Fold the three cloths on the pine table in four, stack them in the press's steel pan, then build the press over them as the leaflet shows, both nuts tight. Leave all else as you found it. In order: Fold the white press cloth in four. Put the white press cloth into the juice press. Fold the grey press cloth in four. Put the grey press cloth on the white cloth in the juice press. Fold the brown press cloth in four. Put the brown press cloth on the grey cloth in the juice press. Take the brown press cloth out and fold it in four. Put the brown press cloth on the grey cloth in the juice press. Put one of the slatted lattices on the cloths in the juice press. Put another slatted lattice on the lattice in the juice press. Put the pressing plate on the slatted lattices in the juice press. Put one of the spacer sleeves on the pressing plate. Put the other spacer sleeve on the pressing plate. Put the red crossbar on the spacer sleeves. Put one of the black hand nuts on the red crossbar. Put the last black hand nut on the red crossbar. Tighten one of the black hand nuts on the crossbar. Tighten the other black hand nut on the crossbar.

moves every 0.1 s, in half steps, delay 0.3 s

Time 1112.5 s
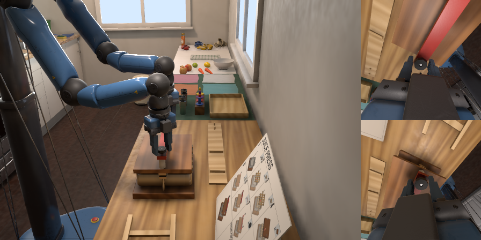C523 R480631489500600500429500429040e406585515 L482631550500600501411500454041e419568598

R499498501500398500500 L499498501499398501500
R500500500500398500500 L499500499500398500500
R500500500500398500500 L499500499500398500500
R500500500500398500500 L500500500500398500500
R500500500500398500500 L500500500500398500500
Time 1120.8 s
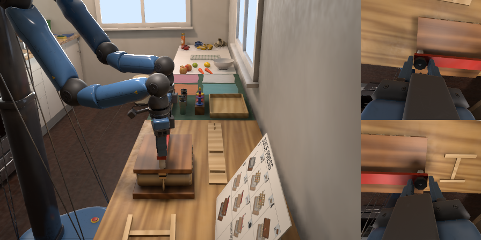C523 R480631489500600500538500408040e406585515 L482631550500600500508500400041e419569598

R500500500500398500500 L499500501499398499500
R499500501500398500500 L500500500499398499500
R499498501499398499500 L500500500500398500500
R500498500499398499500 L500500500500398500500
R500500500500398500500 L500500500500398500500
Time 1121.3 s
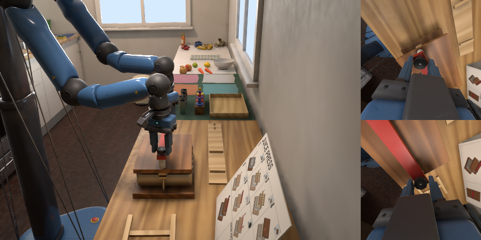C523 R480631489500600500598500480040e406585515 L482631550500600500587500451041e418569598

R500500500500398500500 L500498500500398500500
R500500500500406500500 L500498500500406500500
R500500500500442500500 L500500500500442500500
R499498501500480500500 L499500501500480500500
hold
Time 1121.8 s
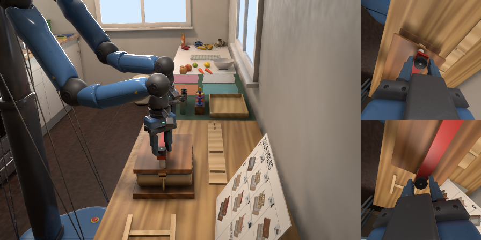C523 R481631489500600500578500563040e406585515 L482631550500600500593500536041e419568598

hold
R500500500500502500460 L499498499500502500460
hold
L500500500
hold
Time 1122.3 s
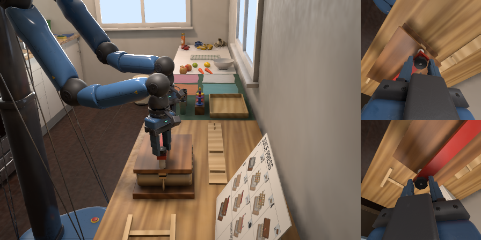C523 R480631489500600500566500575040e406585515 L482631550500600500586500551041e419568598

hold
hold
R500500500500506500500 L500500500499506499500
R500500500500542500500 L500500500500542500500
R500500500500582500500 L500500500500582500500
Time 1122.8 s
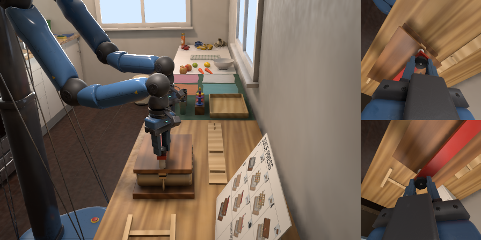C523 R481631489500600500566500575030e406585515 L482631550500600500586500551031e419568598

R500500500500600500500 L500500500499600499500
R500500500500602500500 L500500500500602500500
R500500500500602500500 L500500500500602500500
R500500500500602500500 L501500501500602500500
R500500500500602500500 L503500500500602500500
